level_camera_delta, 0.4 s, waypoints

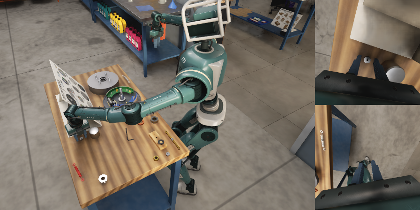R -1 743 1492, 1 100 -1, 56 1 83, 22. L -412 928 775, -6 99 11, 83 -1 56, 36. Base. Camera 947, 0 67 75, 100 -1 0

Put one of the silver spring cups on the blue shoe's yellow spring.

R500500500 L500504500500500500500 B500500500
